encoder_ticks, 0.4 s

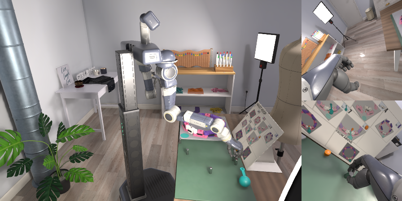R joints -2 11 59 81 9 -53 -32, 396 -488 47, 0 0 -100, 86 -51 0, 11, tips 15 34 124, 24 60 125, 7 60 125, -10 40 62, -21 39 56. L joints 33 13 39 109 26 -103 -59, 303 470 212, 0 0 -100, -100 -8 0, 49, tips 15 -15 124, 21 -79 125, 4 -79 125, -12 -79 122, -28 -81 109. Torso joints 693. Base. Camera -400 -1278 849, 31 87 -38, 94 -35 -4
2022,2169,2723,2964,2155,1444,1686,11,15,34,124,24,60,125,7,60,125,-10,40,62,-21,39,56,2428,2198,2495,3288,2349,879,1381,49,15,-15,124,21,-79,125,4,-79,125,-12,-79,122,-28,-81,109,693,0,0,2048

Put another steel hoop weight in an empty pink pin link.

2020,2184,2707,3086,2124,1317,1723,0,16,43,121,23,56,123,6,55,123,-10,40,59,-21,40,53,2428,2198,2496,3288,2349,879,1381,49,15,-15,124,21,-79,126,4,-78,125,-12,-79,122,-27,-81,109,693,0,0,2048
